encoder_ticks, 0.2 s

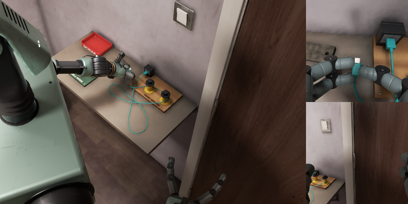R joints -32 9 126 99 -40 0, 410 -93 335, 70 71 7, 71 -70 4, 126, tips 0 -75 146, 12 74 147, -12 74 147. L joints -20 39 84 3 -27 140, 436 556 47, 63 32 -70, 45 -89 0, 5, tips 0 11 130, 12 -11 132, -12 -10 129. Torso joints 882. Base. Camera 134 -403 1195, 24 54 -81, 93 -38 2
1689,2147,3482,3170,1589,2043,126,0,-75,146,12,74,147,-12,74,147,1819,2490,3000,2084,1742,3646,5,0,11,130,12,-11,132,-12,-10,129,882,0,0,2048

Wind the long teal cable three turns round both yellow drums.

1690,2147,3482,3169,1589,2044,126,0,-75,146,12,74,147,-12,74,147,1727,2487,3113,2023,1714,3700,0,0,-1,122,12,2,125,-12,-5,126,882,0,0,2048
